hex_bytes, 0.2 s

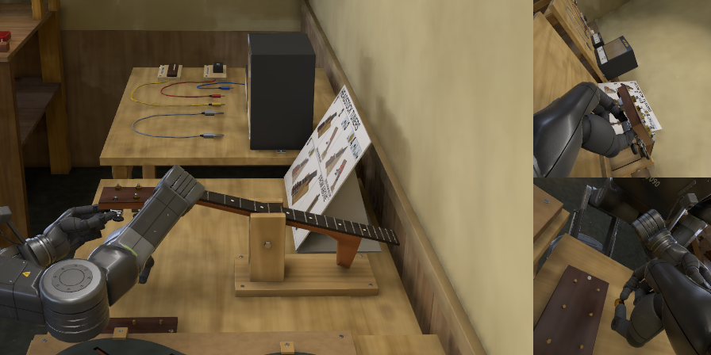R -247 779 1318, 1 100 3, -99 0 14, 1, tips 18 34 106, 18 56 108, 6 45 63, -10 43 56, -22 42 51. L -295 699 1463, 96 -27 6, 6 -1 -100, 5, tips 15 -32 124, 16 -59 125, 7 -45 63, -10 -43 56, -22 -42 51. Base. Camera 865, 1 39 92, 100 -2 0

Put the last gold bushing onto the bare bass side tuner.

67188B6108057D884CFFF80080080080080080080080080080080080080080080082B7FE815800800800FFF800800800800800800800800800800800800800800800800800800
